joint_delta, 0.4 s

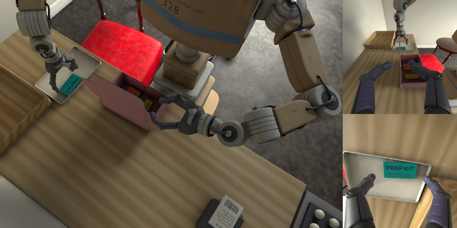R joints 101 42 -120 87 -67 8 133, 423 -362 68, -1 0 -100, 100 4 -1, 111, tips 0 -65 146, 0 63 147. L joints 78 44 -68 93 -48 34 151, 439 79 290, -2 -92 -38, -100 2 0, 35, tips 0 26 146, 0 -25 146. Torso joints 510. Base. Camera 698 216 945, -37 -13 -92, -48 88 6

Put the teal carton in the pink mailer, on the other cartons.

R493498499494506498496501t500500500i500501500 L500500500500500500500501t500500500i500499500 B500500500
